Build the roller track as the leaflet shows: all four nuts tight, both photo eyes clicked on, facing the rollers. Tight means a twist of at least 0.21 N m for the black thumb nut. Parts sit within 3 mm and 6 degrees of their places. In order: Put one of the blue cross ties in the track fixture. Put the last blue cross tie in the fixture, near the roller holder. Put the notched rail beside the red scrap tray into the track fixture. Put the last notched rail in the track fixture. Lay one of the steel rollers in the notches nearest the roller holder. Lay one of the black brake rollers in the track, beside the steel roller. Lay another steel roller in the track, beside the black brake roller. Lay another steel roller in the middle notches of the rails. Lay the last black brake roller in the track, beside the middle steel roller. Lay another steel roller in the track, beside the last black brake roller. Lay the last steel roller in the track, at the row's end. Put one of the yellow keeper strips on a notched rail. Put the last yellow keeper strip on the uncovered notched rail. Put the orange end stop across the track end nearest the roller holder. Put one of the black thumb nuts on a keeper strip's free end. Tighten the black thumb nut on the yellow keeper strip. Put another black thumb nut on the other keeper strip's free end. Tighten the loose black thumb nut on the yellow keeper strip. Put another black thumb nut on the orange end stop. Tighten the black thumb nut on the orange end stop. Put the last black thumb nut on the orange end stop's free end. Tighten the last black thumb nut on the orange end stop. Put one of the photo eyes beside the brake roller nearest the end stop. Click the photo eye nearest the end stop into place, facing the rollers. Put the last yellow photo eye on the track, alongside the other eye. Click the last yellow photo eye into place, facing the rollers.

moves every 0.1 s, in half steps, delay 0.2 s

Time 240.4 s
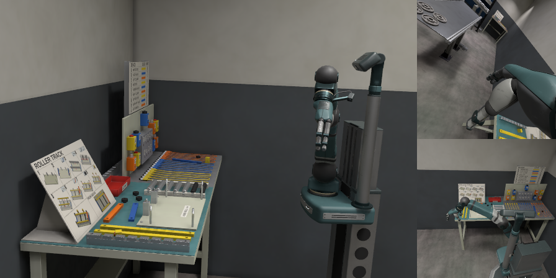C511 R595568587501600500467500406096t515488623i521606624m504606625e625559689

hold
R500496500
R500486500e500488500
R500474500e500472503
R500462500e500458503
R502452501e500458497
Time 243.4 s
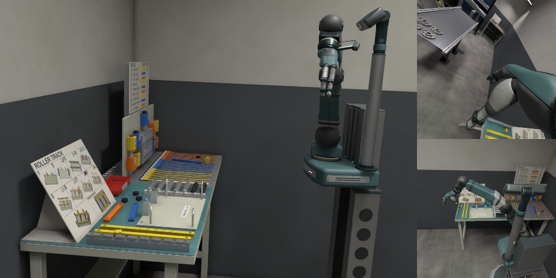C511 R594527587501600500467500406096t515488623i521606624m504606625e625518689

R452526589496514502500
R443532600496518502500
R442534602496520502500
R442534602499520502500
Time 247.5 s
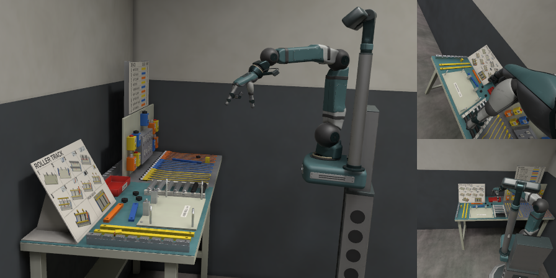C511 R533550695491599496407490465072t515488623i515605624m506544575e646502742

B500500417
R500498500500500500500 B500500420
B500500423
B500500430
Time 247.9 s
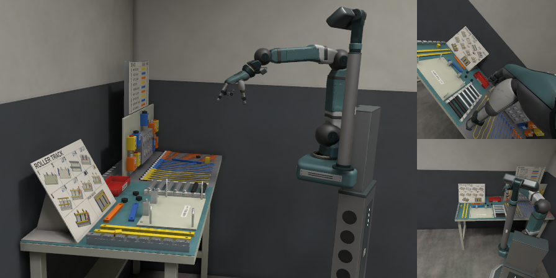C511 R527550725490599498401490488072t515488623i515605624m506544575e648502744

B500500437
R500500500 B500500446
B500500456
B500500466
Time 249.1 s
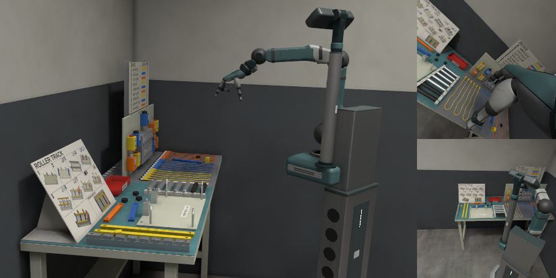C511 R525550766490599501402490516072t515488623i515605624m506544575e648502750

B563500500
B568500499
B570500499
B570500499
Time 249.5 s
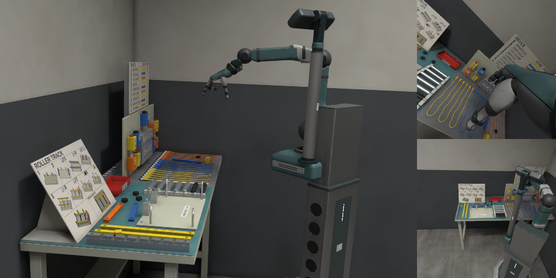C511 R509550784490599501402490516072t515488623i515605624m506544575e633502767

B568500499
B562500499
B555500500
B546500500
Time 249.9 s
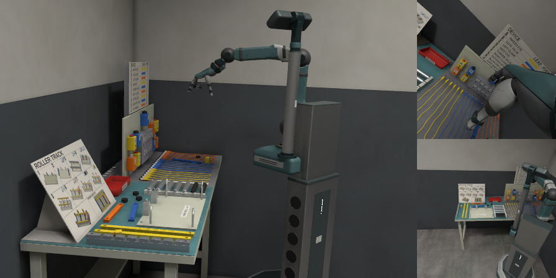C511 R490551806490600501402490516072t515488623i515605624m506544575e614502788

B536500500
B524500500
B512500500
B503500503
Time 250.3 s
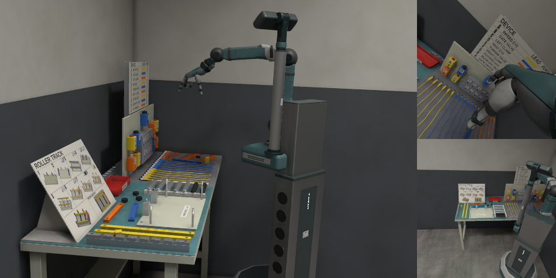C511 R478551819490600501402490516072t515488623i515605624m506544575e601502802

B499500511
B499500522
B500500532
R500500500 B500500541
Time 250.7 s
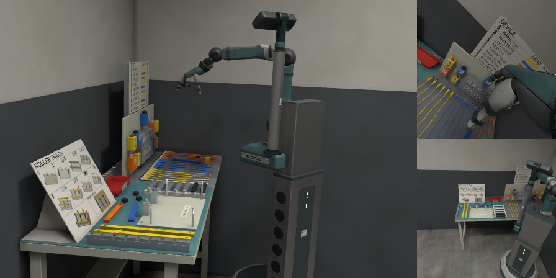C511 R477550817490599501402490514072t515488623i515605624m506544575e599502804

R501500498 B500500550
B500500558
R500500497 B500500565
R498500499500500500500 B500500571
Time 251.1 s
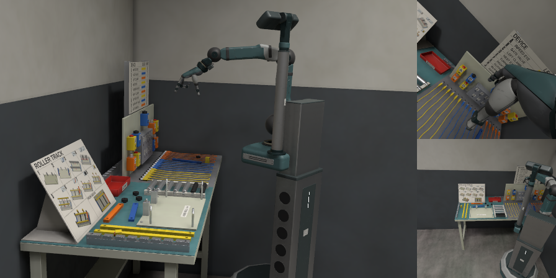C511 R475550802490599499401490502072t515488623i515605624m506544575e598502804

B500500577
B500500581
B500500584
B500500586
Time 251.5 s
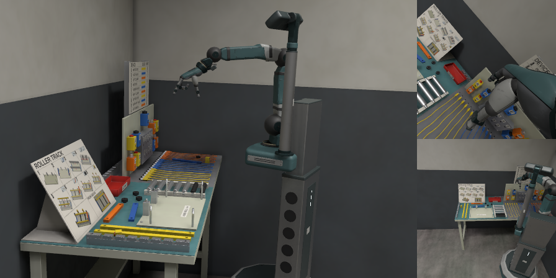C511 R476550775490599497402490482072t515488623i515605624m506544575e596502803

B500500586
B500500586
B500500585
B500500583
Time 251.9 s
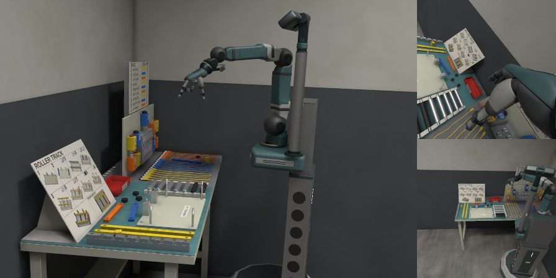C511 R484550745491599495409490459072t515488623i515605624m506544575e594502800

B500500578
B500500572
B500500567
B500500560
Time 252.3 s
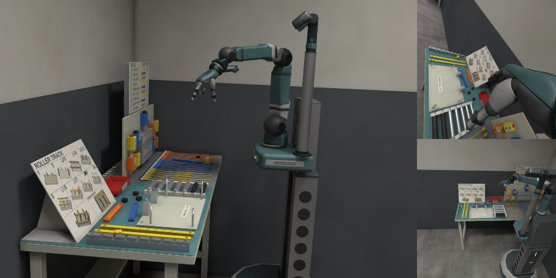C511 R499550719493599493421490439072t515488623i515605624m506544575e593502798

B500500551
B500500543
R499500502 B500500534
B500500524
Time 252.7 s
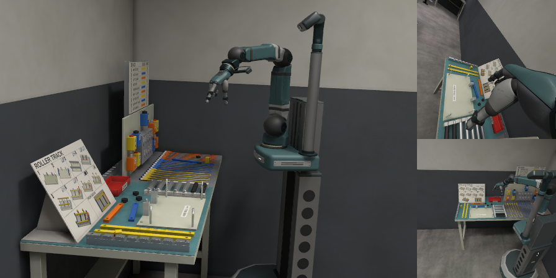C511 R512550703494599492432490427072t515488623i515605624m506544575e592502796

B500500514
R499500502
hold
hold
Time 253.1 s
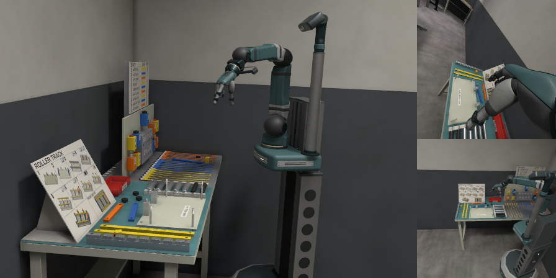C511 R518550697494599492437490423072t515488623i515605624m506544575e592502795

hold
B500500500
R492504507500502500500t500511502i500483502
R478512515499506502500
R455522531499514502500t500514501i500486501
R431534547498520503500t500510500i500490500
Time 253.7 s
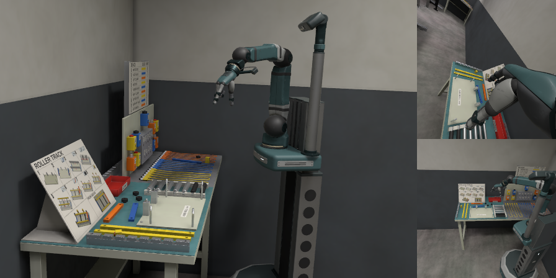C511 R518551698494599492436490424067t515490624i515601625m506544575e592502795

R416542561498524503500t500509499i500490499
R409546566498526503500t500509499i500490499
R409546568496526505500t500510500i500489500
R411546572498524506500t500511500i500495500
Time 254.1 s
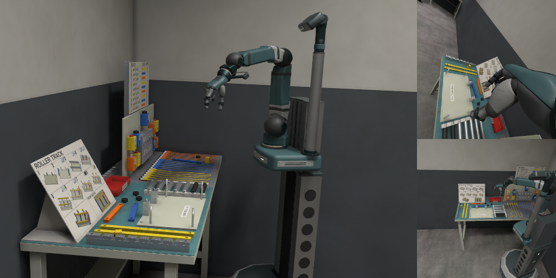C511 R506557706492599491428488432042t515506625i515582626m506544575e592502794

R416546579498524506500t500510500i500496500
R423544584498524506500t500503499i500495499m500500499
R428546591498526506500t501514497i502481496m500500497
R433544597499526504500t500503500i500497500m500500499
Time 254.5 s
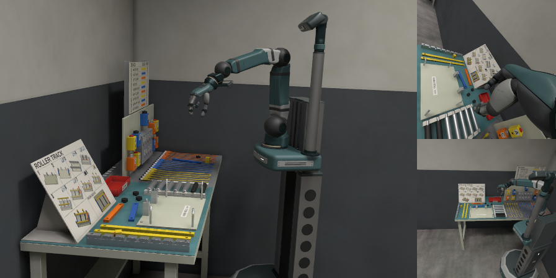C511 R488566719488599491417484446026t515518624i515574625m506544575e589502791

R438544599499526504500t501517497i502487497m500500499
R440544601501524506500t499496501i499509502m500500502
R445544604499524507500
R452542608499526507500t499491502
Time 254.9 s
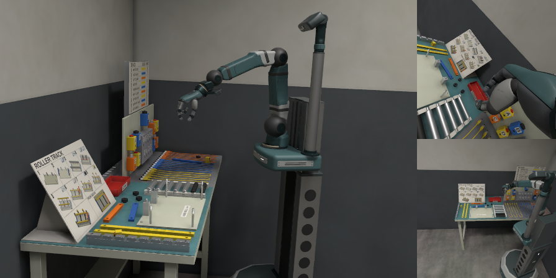C511 R475575736483598492410481461011t516528623i516563624m506544573e585502790

R461542610499526504500
R468542610501524506500
R473542614501524506500
R480542617501526506500
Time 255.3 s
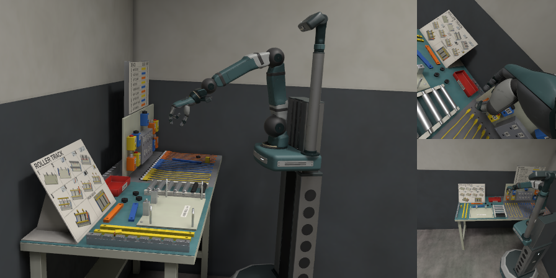C511 R465584756479598494405478478020t515522624i516571625m506544574e581503789

R486540620501526506500
R490542618501526506500
R496540617502526504500
R503540618502524504500
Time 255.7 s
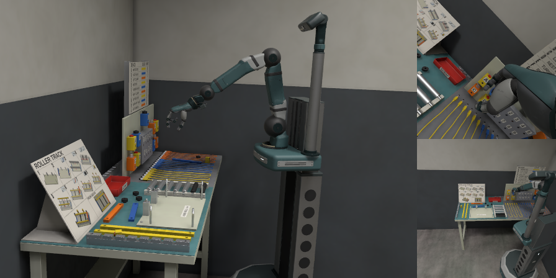C511 R461592778475597497403475494020t515522625i516571625m506544574e577503790

R512538617503524505500
R520538619502526507500
R526538618503526505500
R530536616502526504500
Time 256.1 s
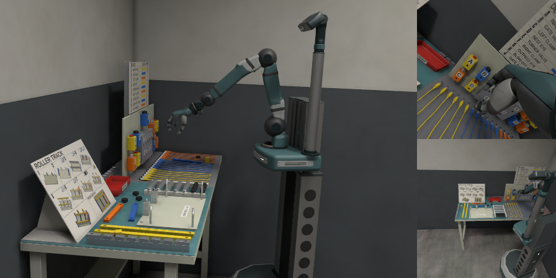C511 R461600801472596502405472511020t515522625i516571625m506544574e572504793

R535536613502526504500
R542534611503526505500
R549534608503526505500
R556534606505526504500
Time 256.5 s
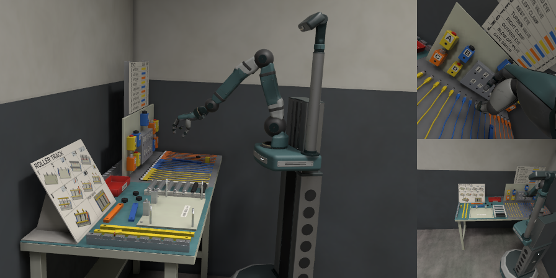C511 R466608823469595508409468527020t515522625i516571625m506544574e569505797

R561534603505526504500
R567532599505528504500
R571534597503528502500
R569536593503526502500
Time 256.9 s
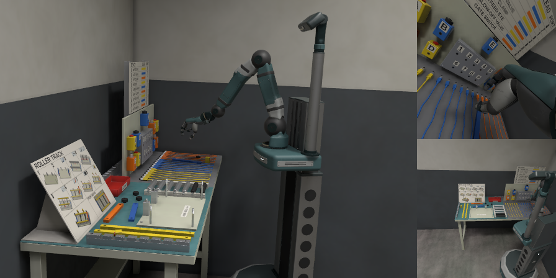C511 R476615843468594516416465542020t515522625i516571625m506544574e567506802

R558550577503522502500
R542572554503516502500
R525580533
R512568514
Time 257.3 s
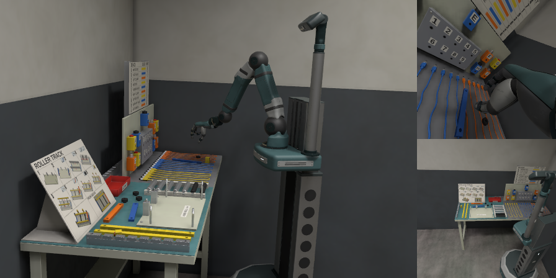C511 R489622860469592522426462555020t515522625i516571625m506544574e563508810

R505544507
hold
R502504501
R500500500500500500500
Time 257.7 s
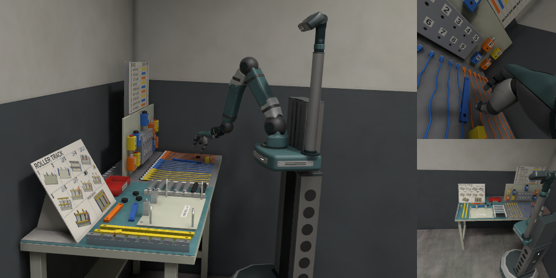C511 R492636864470592524428461558020t515522625i516571625m506544574e553515820

hold
R500500500t500507500i499496500
hold
Rt500506500i500495500
Rt500505500i500495500
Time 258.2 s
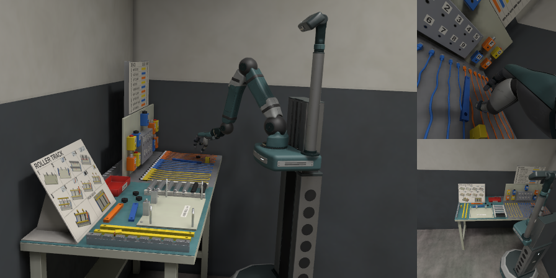C511 R492637865470592524428461558016t515525625i515569625m506544574e553516820

Rt500505500i500495500
Ri500495500
Rt500505500i501495500
Rt500505500i501494500
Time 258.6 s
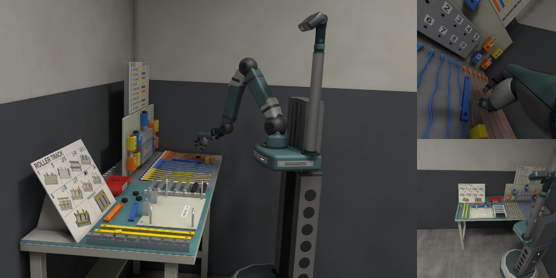C511 R492637865470592524428461558007t515532625i515563626m506544574e553516820

Rt500505500i501494500
Rt501510497i501490497m500500499
Rt500501499i500498499m501500500
Rt500499500i500501500m500500501
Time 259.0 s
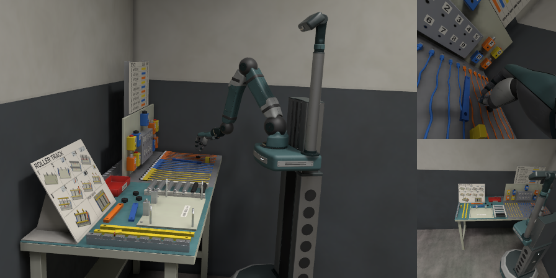C511 R492637865470592524428461558000t515538625i516556626m506544574e553516820

R500506500m500500501
R500518503i500501501
R499534507500502500500
R501552511
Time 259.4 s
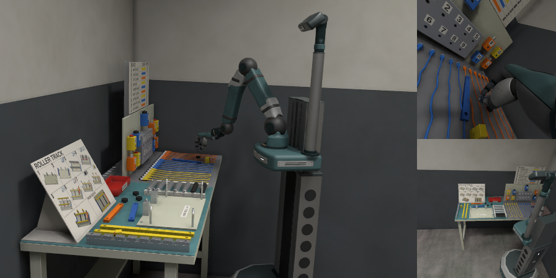C511 R492637865470592524428461558000t515538624i516555625m506544575e553516820

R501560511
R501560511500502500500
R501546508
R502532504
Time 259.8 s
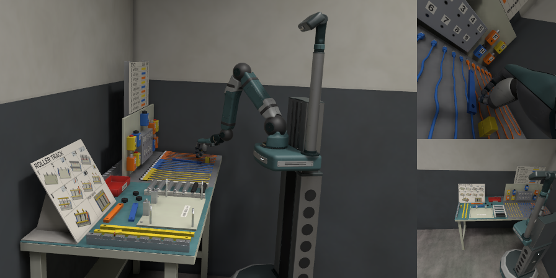C511 R492648867470592525429461559000t515538624i516556626m506544575e546523827

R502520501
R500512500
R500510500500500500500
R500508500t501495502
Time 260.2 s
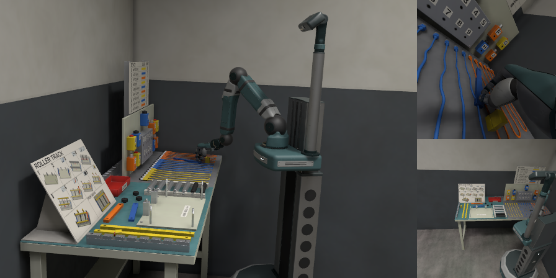C511 R492653867470592525429461559000t515542623i516556626m506544575e541529831

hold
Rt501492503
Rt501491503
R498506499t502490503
